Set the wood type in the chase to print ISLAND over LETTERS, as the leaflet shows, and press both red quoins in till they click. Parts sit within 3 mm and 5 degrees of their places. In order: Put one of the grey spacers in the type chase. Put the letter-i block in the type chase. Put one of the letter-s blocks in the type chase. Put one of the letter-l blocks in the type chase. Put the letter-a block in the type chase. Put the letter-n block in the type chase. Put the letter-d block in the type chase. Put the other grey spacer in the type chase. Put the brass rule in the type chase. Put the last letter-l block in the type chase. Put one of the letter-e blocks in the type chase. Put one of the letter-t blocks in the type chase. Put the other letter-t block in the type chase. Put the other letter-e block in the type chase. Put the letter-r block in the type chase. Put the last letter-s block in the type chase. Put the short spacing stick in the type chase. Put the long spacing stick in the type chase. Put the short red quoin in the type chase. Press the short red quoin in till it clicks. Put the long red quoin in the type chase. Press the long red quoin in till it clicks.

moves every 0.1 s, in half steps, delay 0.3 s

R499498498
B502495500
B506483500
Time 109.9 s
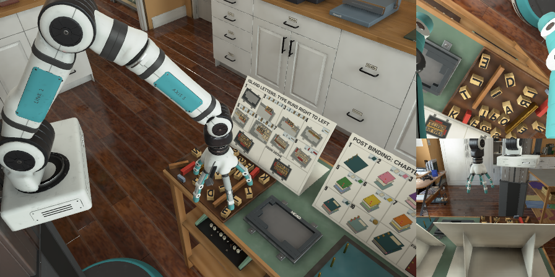C543 R496703423500600500467500595158t500410647i585472647m553573647r447573647l415472647e427566413

R500500496 B511471500
B514466500
B512471500
B506484500
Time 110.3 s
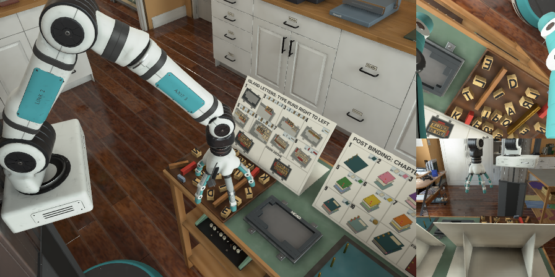C543 R499703420500600499467501595158t500410647i585472647m553573647r447573647l415472647e429566411

hold
hold
hold
hold
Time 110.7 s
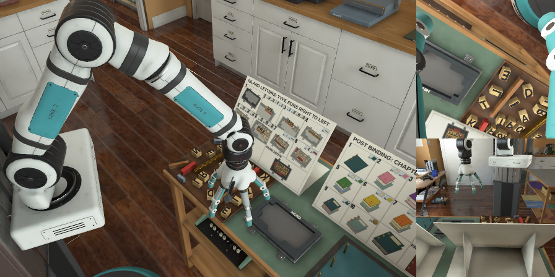C543 R508704410499600500467499595158t500410647i585472647m553573647r447573647l415472647e437566401

hold
hold
hold
hold
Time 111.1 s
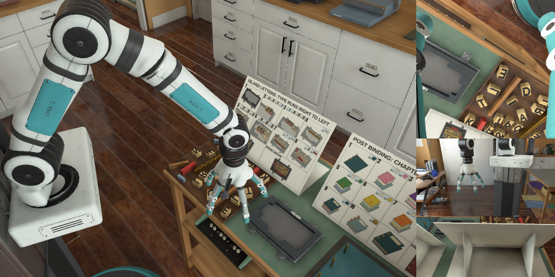C543 R506703412500600500467500595158t500410647i585472647m553573647r447573647l415472647e437566402

hold
Ri503499499l497499499
Ri512496494l488496494
Ri519494489l481494489
Ri516495490l484495490
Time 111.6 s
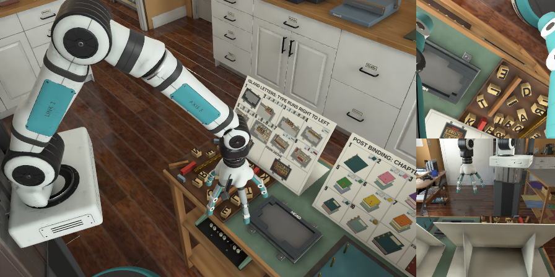C543 R506703411500600500467500595158t500410647i585472647m553573647r447573647l415472647e437566401

Ri513496491l487496491
Ri510497492l490497492
Ri508498494l492498494
hold
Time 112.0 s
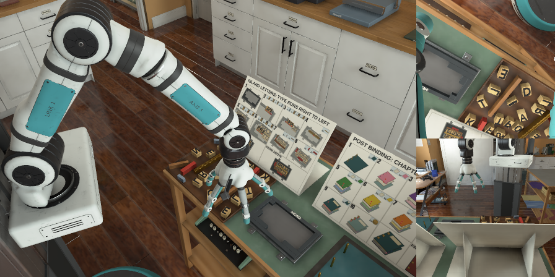C543 R506703411500600500467500595158t500410647i602467638m553573647r447573647l398467638e437566401

Ri502499498l498499498
R492494506498502501500
R486490517499506503500
R474482536495512504500
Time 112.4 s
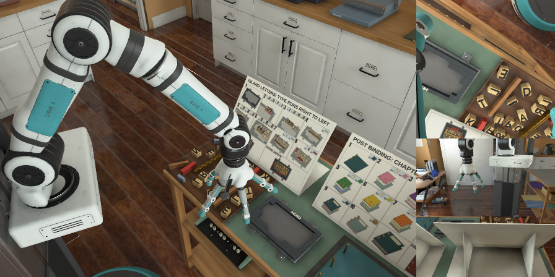C543 R506703411500600500467500595158t500410647i612464630m553573647r447573647l387464629e437566401

R464474551494518505500
R449466571491522509500
R438460587490528511500
R434456593488530512500
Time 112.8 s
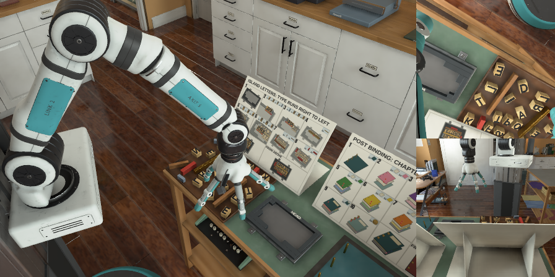C543 R504701415498600498472501596158t500410647i613463629m553573647r447573647l388464630e435565404

R433456594487530510500
R433456594485530511500
R434456593485530511500
R443460583486528508500
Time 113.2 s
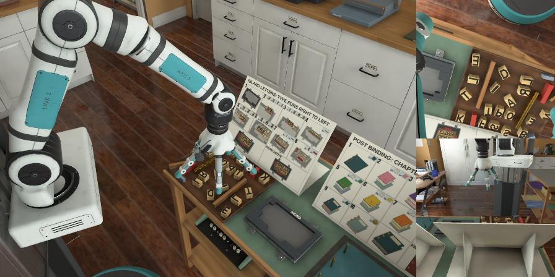C543 R491693433490599491492508599158t500410647i613463629m553573647r447573647l388464630e428562411

R452468568490522507500
R464476547494516505500
R478484530495510504500
R489492514
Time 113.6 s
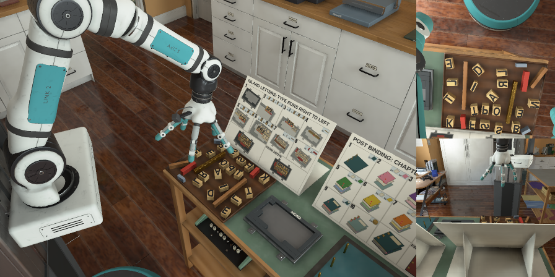C543 R477684453481597482513520597158t500410647i613463629m553573647r447573647l388464630e422561418

R495496504501502502500
hold
hold
hold
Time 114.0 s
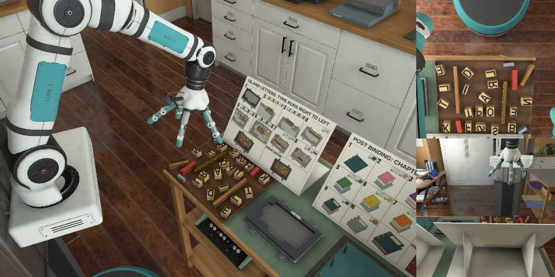C543 R472680461477595480520525595158t500410647i613463629m553573647r447573647l388464630e421562421

hold
R498498496
R498498495
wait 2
R498498496
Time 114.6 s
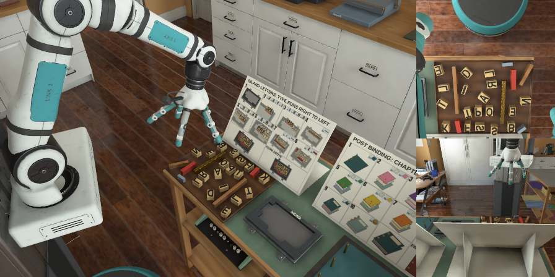C543 R472680462477595480521524595158t500410647i613463629m553573647r447573647l388464630e421562421

hold
R500500500t500503500m498498500r502498500
R503506512501500497500t500506500m496495500r504495500
R510516526503500497500t500509500m495493500r505493500
R515530544505500496500t500510500m495492500r505492500
R522542563506502493500t500509500m494492500r506492500
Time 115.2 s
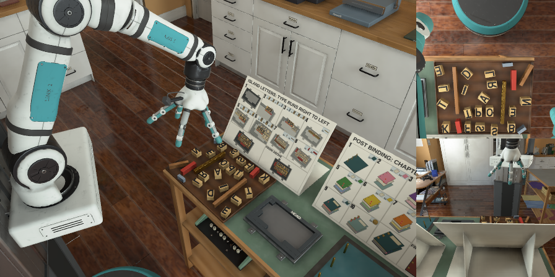C543 R471680461477595481521524595158t500411647i613463629m552572647r448572647l388464630e421562421

R527554580507502490500t500507500m494492500r506492500
R531560593510502489500t500505500m494491500r506491500
R533562597510502489500t500505500m494491500r506491500
R533564597509504487500t500506500m494491500r506491500
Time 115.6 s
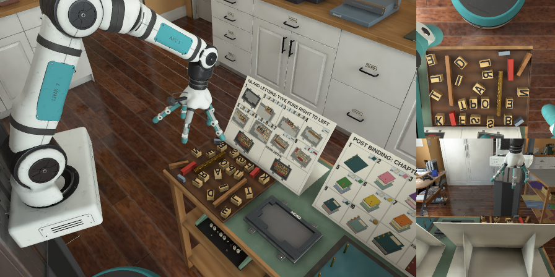C543 R475687471480596483522521595138t500423647i613463629m545562647r455562647l388464630e426566428

R533564597511504486500t500507500m493491500r507491500
R533564597512502488500t500508500m493491500r507491500
R533564597512502488500t500508500m493491500r507491500
R533560593510502489500t500508500m493491500r507491500
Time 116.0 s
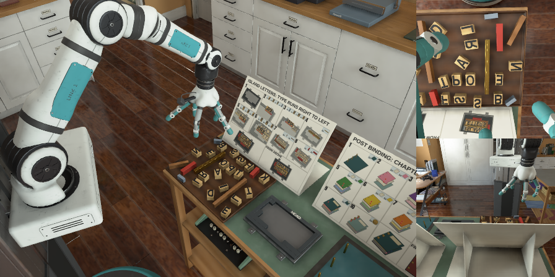C543 R483701493487599489525514596115t500431647i613463629m538551647r462551647l388464630e433579441

R528550577510502489500t500508500m493491500r507491500
R520538559508502490500t500508500m493491500r507491500
R514522540t500509500m493490500r507490500
R508512523505500496500t500510500m493490500r507490500
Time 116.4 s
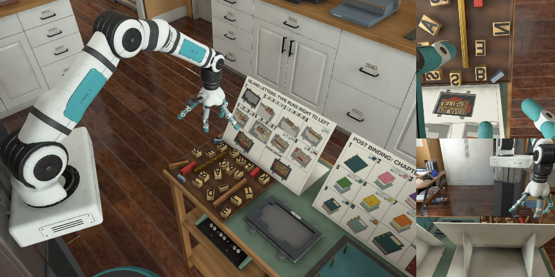C543 R490716515495600496527506596090t500441647i613463629m529541647r471541647l388464630e438596453

R504504509t500511500m493490500r507490500
Rt500511499m493491499r507491499
Rt500511499m496495499r504495499
Rt500511500m497495500r503495500
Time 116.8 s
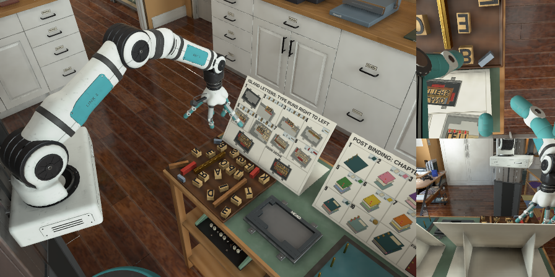C543 R494722524499600499528501596068t500450647i613463629m522531647r478531647l388464630e439605458

Rt500511500m497496500r503496500
R498498496t500511500
R498506496t500503499m498497499r502497499l499500499e501512502
R498520496t500509495i496501503m494491495r506491495l501500501e501528502
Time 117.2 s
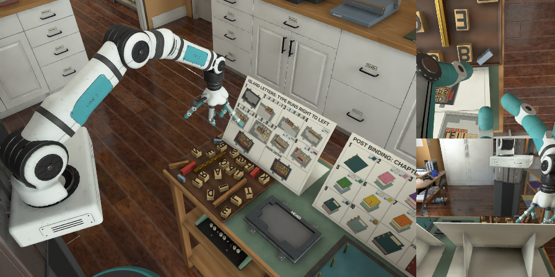C543 R494722525500600500528500596041t500466646i613463629m515521647r485521647l388464630e439605458

R499534498t500502500i501500500m500499500r500499500l499500499e501544502
R499544498t500501500i501500499m500499500r500499500e501552502
R498552496t500506497i498501502m496495497r504495497l501500500e502556504
R498552496t500498501i501500499m502502501r498503501l498499498e502554504
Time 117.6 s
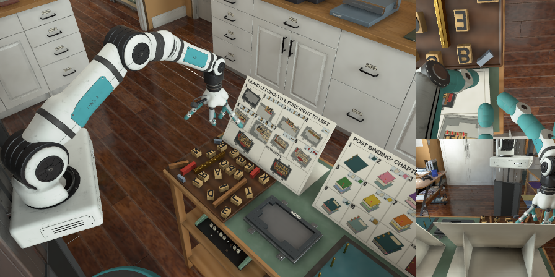C543 R494725525500600500528500596026t500476645i612464630m511516645r489516645l389464631e439607458

R499544498t500497503m502503502r498503502e502550504
R499538498t500501500i499500501m499500500r501500500l497499497e501546502
R497536497t500510495i495501504m495493496r505493496l502501501e501544502
R497528497t500500501i501500499m502502501r498502501l497499497e499538498
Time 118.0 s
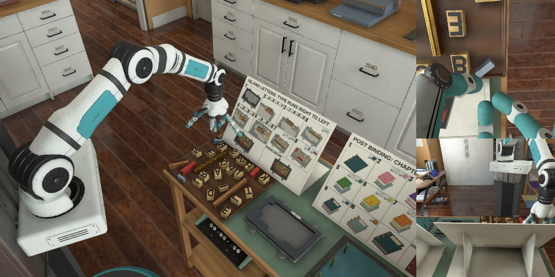C543 R494736525500600500528500596018t500481643i611464631m509512644r491513644l392465633e440618458

R499510498l497499498
Rm504506503l497499498
Rl497499497
hold
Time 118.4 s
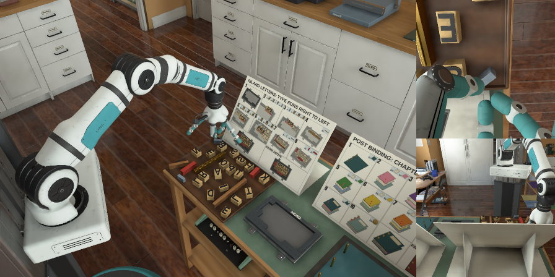C543 R494745525500600500528500596015t500484643i609464632m509512644r491512644l393465634e439627458

Rl497499497
R499500498
R499510498500496500500
R497522499501492502500
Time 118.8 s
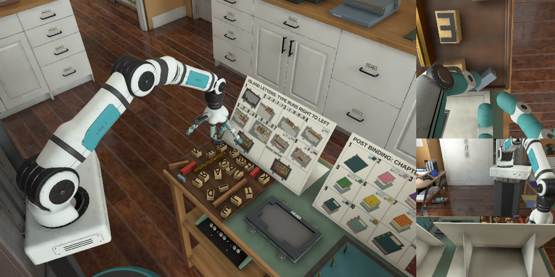C543 R494745525500600500528500596027t500478647i613464629m513517647r487517647l390464632e439627458

R497530499
R499530498
R499522498
R499512498
